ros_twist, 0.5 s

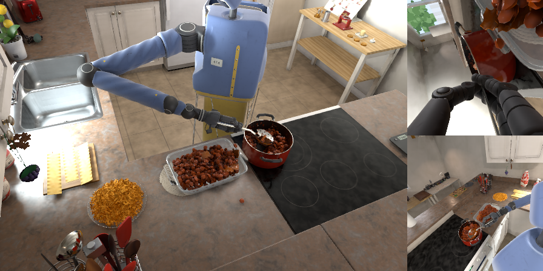R 479 127 138, -8 97 -23, -37 -24 -90, 0, tips 0 2 172, 15 1 177, -15 4 177. Base. Camera 1519 129 1093, -69 -12 -71, -21 98 4

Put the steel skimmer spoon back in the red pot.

twist: {linear: {x: 0.000, y: 0.000, z: 0.000}, angular: {x: 0.00, y: 0.00, z: 0.00}}
gripper: {position: 0.053}
thumb: {thumb_x: 0.000, thumb_y: -0.068, thumb_z: 0.007}
index: {index_x: 0.000, index_y: 0.073, index_z: 0.001}
middle: {middle_x: 0.000, middle_y: 0.077, middle_z: -0.003}
cmd_vel: {linear: {x: 0.000, y: 0.000}, angular: {z: 0.000}}
